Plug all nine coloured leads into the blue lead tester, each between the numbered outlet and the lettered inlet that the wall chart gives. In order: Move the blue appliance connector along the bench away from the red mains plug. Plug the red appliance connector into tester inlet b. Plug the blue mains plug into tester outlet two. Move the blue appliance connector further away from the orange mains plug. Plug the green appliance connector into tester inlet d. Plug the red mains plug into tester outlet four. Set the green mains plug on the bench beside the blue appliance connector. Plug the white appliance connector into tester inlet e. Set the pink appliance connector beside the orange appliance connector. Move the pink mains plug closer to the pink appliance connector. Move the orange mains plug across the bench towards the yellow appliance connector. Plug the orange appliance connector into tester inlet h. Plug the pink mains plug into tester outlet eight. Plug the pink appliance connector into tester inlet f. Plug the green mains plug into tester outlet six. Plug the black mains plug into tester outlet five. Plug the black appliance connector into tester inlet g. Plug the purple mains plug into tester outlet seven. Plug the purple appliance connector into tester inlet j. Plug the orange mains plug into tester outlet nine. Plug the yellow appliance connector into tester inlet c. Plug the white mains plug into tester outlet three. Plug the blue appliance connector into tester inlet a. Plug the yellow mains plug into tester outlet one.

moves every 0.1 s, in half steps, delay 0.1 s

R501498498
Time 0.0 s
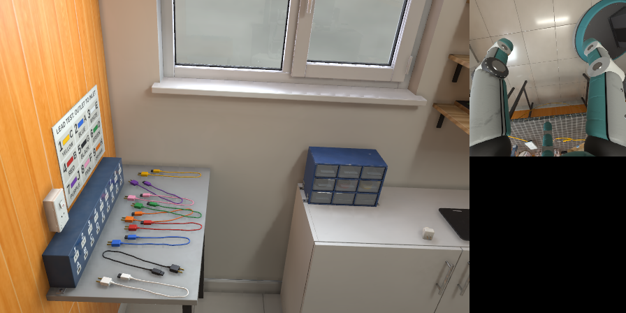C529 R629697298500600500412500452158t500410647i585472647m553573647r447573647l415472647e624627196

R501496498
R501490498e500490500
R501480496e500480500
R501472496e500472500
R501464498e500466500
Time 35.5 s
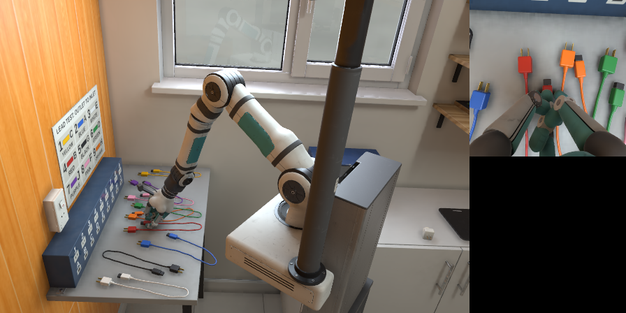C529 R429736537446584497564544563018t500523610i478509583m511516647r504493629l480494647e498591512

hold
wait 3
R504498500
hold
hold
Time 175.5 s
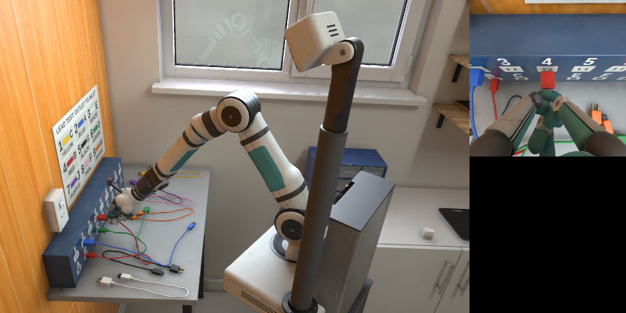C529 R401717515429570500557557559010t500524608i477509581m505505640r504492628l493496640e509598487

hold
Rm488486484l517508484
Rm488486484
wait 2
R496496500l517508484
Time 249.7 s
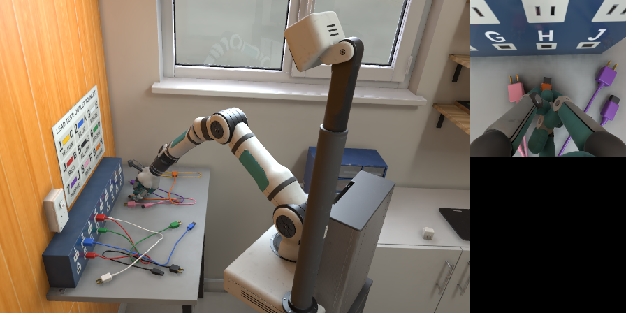C529 R407736579441581501566548558011t500524608i477509582m506506641r504493629l487489646e503625520

hold
R497486501497494501500
R492474503492490503500
R486470508488484504500
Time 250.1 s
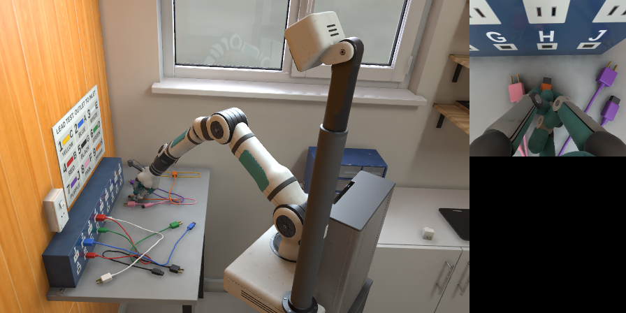C529 R407735579441581499565548559011t500524608i478509582m506507641r504493629l486490646e503625520

R484478509486480503500
R484484507488482504500
R490490505490486503500
hold
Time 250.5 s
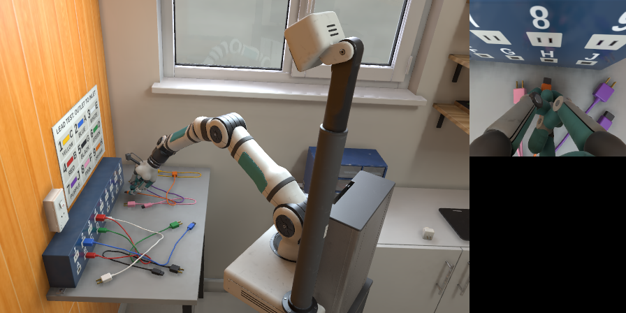C529 R403730580440578484556555561011t500524609i477509582m506507641r504493629l486490646e502632525

R500496500497498501500
R501496498499500502500
hold
R503498499
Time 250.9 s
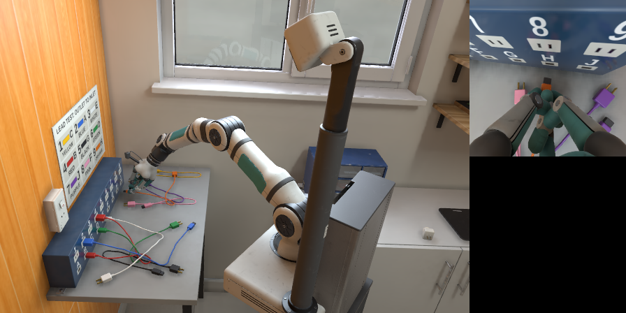C529 R403730581440577480554557562011t500524608i478509582m506507641r504493629l486490646e502634526

R501498498
R492496499501500498500
R481494499503500497500
R479496498
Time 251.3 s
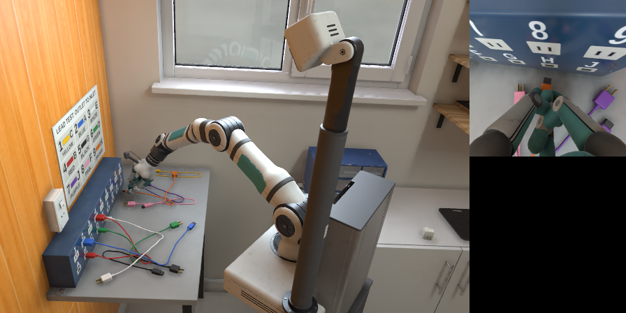C529 R401729581440578481554557562011t500524609i477509581m506507641r504492629l486490646e501635526

R484498498501500498500
R488498498
R490496498
R492496499
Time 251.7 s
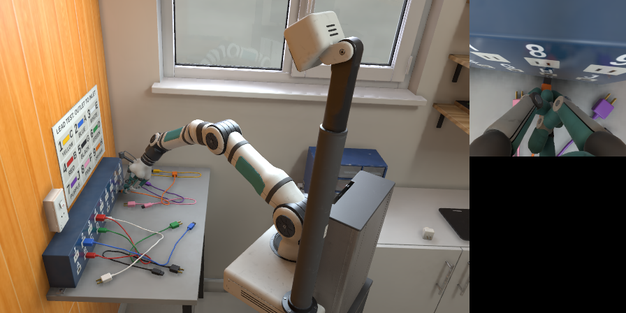C529 R397729580441579481555555563011t500524608i477509582m506507641r504493629l486490646e499637525

R492498499
R491498501
R494498500
R494498498
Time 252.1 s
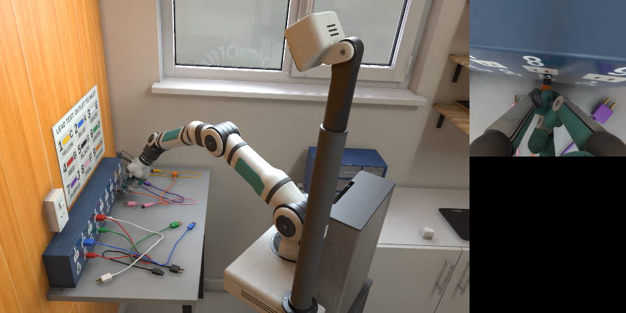C529 R395729581441579481555555563011t500524608i478509582m504508641r504493629l485491647e498639525

hold
hold
hold
R507496498
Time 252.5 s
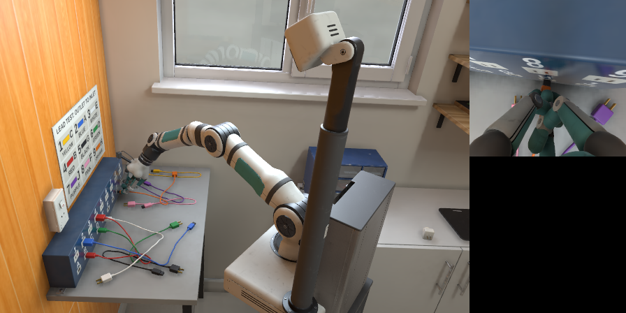C529 R395729581442579481555555563012t500524608i477509582m503509641r504493629l484492647e498640525

R518496498
R525496501
R525498501
R517498500
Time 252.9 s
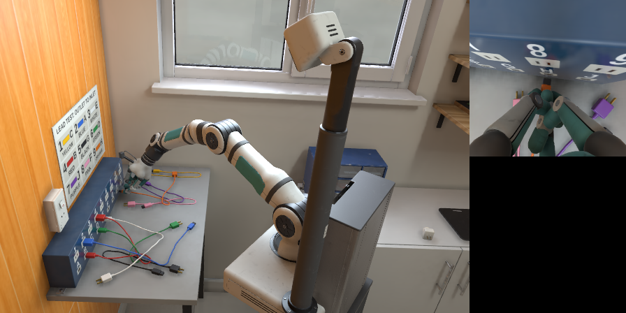C529 R398729580441579482555556562011t500524608i478509582m505508641r504493629l485491647e499637525

hold
R503498499
hold
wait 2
R498496499499498497500
